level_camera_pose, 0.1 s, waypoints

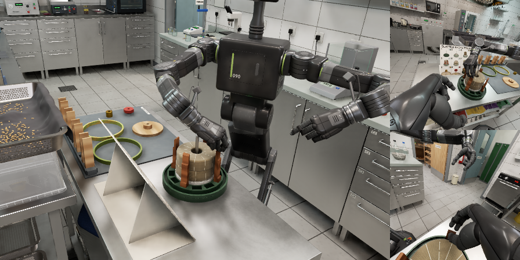R 106 554 990, 25 91 32, 87 -7 -49, 10, tips 15 33 124, 24 58 125, 5 59 125, -10 43 56, -22 42 51. L 366 449 930, -40 70 59, 83 0 56, 43, tips 15 -7 124, 15 -86 125, 6 -44 74, -10 -40 66, -22 -39 59. Base. Camera 741, 2 45 89, 100 -5 0
R526639498525591532587493451010t500500500i500500500m500500500r500500500l500500500 L591612483460570559583500556043t500500500i500500500m500500500r500500500l500500500 B500500500

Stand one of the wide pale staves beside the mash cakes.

R520619500525591532587493451022t500495500i500507500m500506500r500497507l501497505 L592612483460570559583500556043 B500500501
